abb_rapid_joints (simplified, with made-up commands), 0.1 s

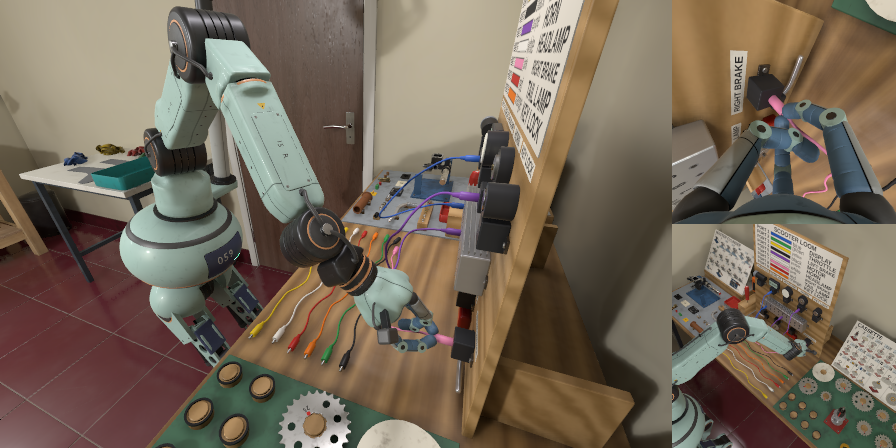R joints 25 42 91 -88 -30 -98, 656 -187 912, 71 19 -68, -71 20 -68, 14, tips 0 28 103, 8 2 142, -8 2 142. Torso joints 268. Base. Camera 658 -554 1305, -35 80 -48, 92 38 -4
MoveAbsJ [24.8,42.0,91.1,-87.6,-30.4,-97.8], v10, fine, tool0;
g_MoveTo 14.3;
Set_thumb [0.0,28.3,102.7];
Set_index [8.2,1.7,142.5];
Set_middle [-8.4,1.8,142.5];
Set_torso [268.5];
Set_base [0.0,0.0,0.0];

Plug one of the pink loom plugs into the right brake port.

MoveAbsJ [24.7,42.5,90.1,-88.4,-30.3,-96.7], v40, fine, tool0;
g_MoveTo 16.2;
Set_thumb [0.0,28.4,102.6];
Set_index [-10.0,-2.9,130.8];
Set_middle [9.7,-2.4,130.8];
